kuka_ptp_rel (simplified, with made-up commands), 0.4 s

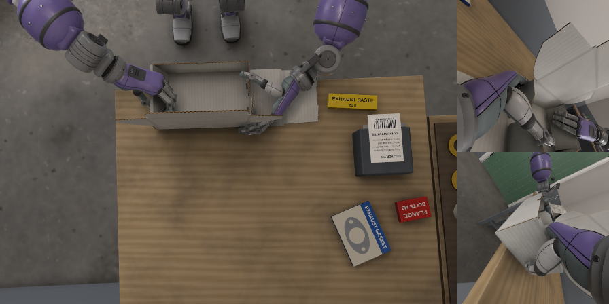R joints 56 48 -48 107 72 -39 -63, 508 -96 833, 53 13 -84, 0 99 16, 26, tips 16 30 123, 20 71 125, 4 71 125, -12 71 122. L joints 43 41 -32 84 130 -38 5, 518 111 861, -8 -99 -6, -97 7 22, 96, tips 22 20 119, 22 -112 121, 4 -112 122, -13 -114 118. Torso joints 421. Base. Camera 759 74 2057, -10 0 -99, 4 100 -1

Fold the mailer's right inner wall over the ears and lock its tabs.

R: PTP_REL {A1 0.47, A2 0.54, A3 -0.96, A4 0.91, A5 -2.32, A6 0.33, A7 1.48}
R: GRIP(0.0)
R: SET_thumb({thumb_x 0.7, thumb_y 7.9, thumb_z -2.4})
R: SET_index({index_x 0.1, index_y -5.5, index_z -0.9})
R: SET_middle({middle_x 0.0, middle_y -4.4, middle_z -0.9})
R: SET_ring({ring_x 0.0, ring_y -5.4, ring_z 0.0})
L: PTP_REL {A1 -0.02, A2 -0.01, A3 0.04, A4 -0.04, A5 0.03, A6 -0.05, A7 -0.04}
L: SET_index({index_x 0.5, index_y -0.2, index_z -1.0})
